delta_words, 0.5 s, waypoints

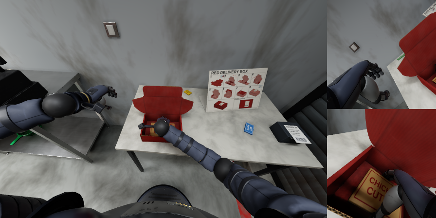R -19 626 369, 0 100 0, 5 0 100, 96, tips 15 -19 120, 22 113 120, 4 113 121, -13 113 118, -27 109 99. L -253 377 381, 8 93 36, -20 37 -91, 47, tips 15 -16 124, 21 -78 126, 4 -78 125, -12 -78 122, -28 -80 109. Base. Camera 647, 0 75 66, 100 0 0

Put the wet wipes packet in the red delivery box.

R up 79 near 6t500500500i500500500m500500500r500500500l499502498 L right 0 open 1t500500500i500500500m500500500r500500500l500500500 B500500500
